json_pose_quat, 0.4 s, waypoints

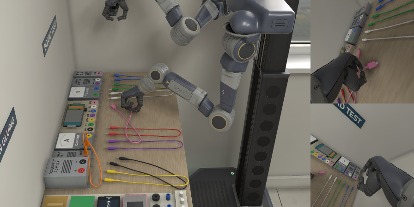R 537 -117 340, 0 0 -100, 100 0 0, 6, tips 17 32 106, 18 62 108, 6 43 74, -10 40 66, -21 39 60. L 477 84 11, 11 21 -97, -87 50 0, 0, tips 17 -38 107, 19 -54 108, 7 -44 73, -10 -40 65, -21 -39 58. Base. Camera 422 1518 999, -3 -83 -55, -100 3 1
{"right": {"position": [0.537, -0.117, 0.340], "rotation": [0.000, -0.707, -0.707, 0.001], "gripper": 0.006, "thumb": [0.017, 0.032, 0.106], "index": [0.018, 0.062, 0.108], "middle": [0.006, 0.043, 0.074], "ring": [-0.010, 0.040, 0.066], "little": [-0.021, 0.039, 0.060]}, "left": {"position": [0.477, 0.084, 0.011], "rotation": [0.102, -0.498, 0.859, 0.062], "gripper": 0.000, "thumb": [0.017, -0.038, 0.107], "index": [0.019, -0.054, 0.108], "middle": [0.007, -0.044, 0.073], "ring": [-0.010, -0.040, 0.065], "little": [-0.021, -0.039, 0.058]}, "base": [0.000, 0.000, 0.000]}

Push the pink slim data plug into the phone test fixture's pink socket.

{"right": {"index": [0.017, 0.062, 0.108], "middle": [0.006, 0.043, 0.075], "ring": [-0.010, 0.041, 0.066], "little": [-0.020, 0.039, 0.060]}, "left": {"position": [0.484, 0.096, 0.000], "rotation": [0.119, -0.497, 0.857, 0.069], "thumb": [0.017, -0.039, 0.107], "index": [0.019, -0.054, 0.107], "ring": [-0.010, -0.041, 0.064], "little": [-0.021, -0.039, 0.057]}}
